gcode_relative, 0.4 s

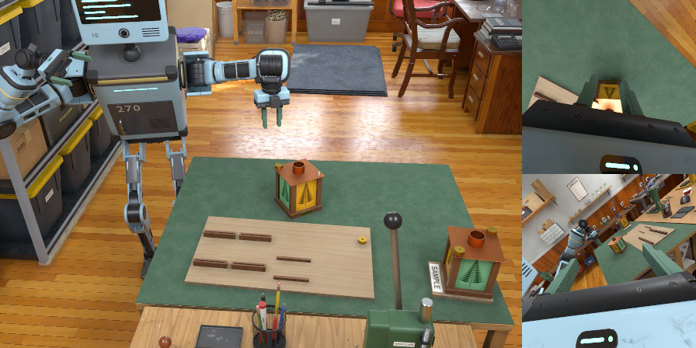R 406 -140 414, 48 87 -7, 81 -47 -36, 110. L 536 493 235, 0 0 -100, -17 99 0, 38. Base. Camera 2065 305 1028, -84 8 -54, 11 99 -2

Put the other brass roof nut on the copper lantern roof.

M100 (base) -5.1 16.5 -1.1
